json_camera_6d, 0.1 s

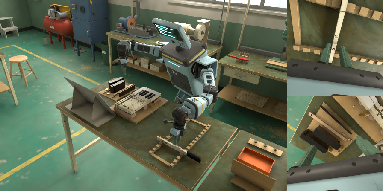R -181 -216 1975, -1 87 50, 24 49 -84, 110. L 208 292 1410, -1 86 51, 65 -38 66, 26. Base. Camera 1032, 1 -86 -50
{"right": {"position": [-0.181, -0.216, 1.975], "rotation": [0.971, -0.107, 0.214, 0.239, 0.488, -0.840], "gripper": 0.110}, "left": {"position": [0.208, 0.292, 1.410], "rotation": [-0.763, -0.338, 0.550, 0.646, -0.381, 0.662], "gripper": 0.026}, "base": [0.000, 0.000, 0.000]}

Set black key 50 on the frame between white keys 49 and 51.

{"right": {"position": [-0.181, -0.217, 1.975], "rotation": [0.971, -0.106, 0.215, 0.239, 0.486, -0.841], "gripper": 0.110}, "left": {"position": [0.208, 0.294, 1.410], "rotation": [-0.765, -0.335, 0.550, 0.643, -0.380, 0.664], "gripper": 0.026}, "base": [0.000, 0.000, 0.000]}
